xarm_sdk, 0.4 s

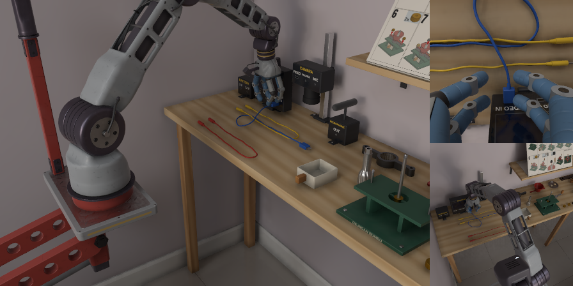R 964 128 74, 11 2 -99, 2 100 3, 31, tips 18 -24 146, 18 23 146, -18 23 147, -18 -24 147. Base. Camera 38 -1042 655, 46 77 -45, 85 -53 -3
arm.set_servo_cartesian([964.2, 128.4, 73.6, 178.5, 6.2, 178.8])
arm.set_gripper_position(207)
arm.move_thumb(18.4, -23.6, 146.1)
arm.move_index(18.4, 23.1, 146.3)
arm.move_middle(-18.4, 23.3, 146.6)
arm.move_ring(-18.4, -23.5, 146.7)
base.move(0.0, 0.0, 0.0)

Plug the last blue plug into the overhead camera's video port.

arm.set_servo_cartesian([951.9, 92.7, 79.8, 163.4, 28.7, 156.5])
arm.set_gripper_position(213)
arm.move_thumb(18.4, -23.7, 146.1)
arm.move_index(18.4, 23.4, 146.3)
arm.move_middle(-18.4, 23.3, 147.3)
arm.move_ring(-18.4, -24.0, 146.5)
base.move(0.1, 0.0, 0.0)
